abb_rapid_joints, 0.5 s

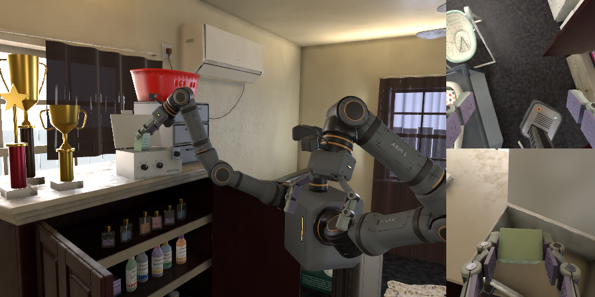R joints 106 0 54 -24 -112 13, 643 -307 673, 65 -39 -65, -53 -85 -2, 48. L joints 48 121 107 114 -108 -142, 304 464 554, 39 20 -90, 48 -88 2, 106. Torso joints 940. Camera 604 1057 762, -20 -97 -11, -98 20 1
T_ROB_R: MoveAbsJ [105.6,0.5,53.8,-24.4,-112.0,12.8], vmax, fine, tool0;
T_ROB_R: g_MoveTo 48.0;
T_ROB_L: MoveAbsJ [48.4,120.8,106.7,114.5,-108.3,-141.9], vmax, fine, tool0;
T_ROB_L: g_MoveTo 106.0;
Set_torso [939.8];

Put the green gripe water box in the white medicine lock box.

T_ROB_R: MoveAbsJ [104.2,0.2,41.5,-36.9,-111.6,29.5], vmax, fine, tool0;
T_ROB_R: g_MoveTo 39.9;
T_ROB_L: MoveAbsJ [48.3,120.9,106.6,114.6,-108.2,-141.9], vmax, fine, tool0;
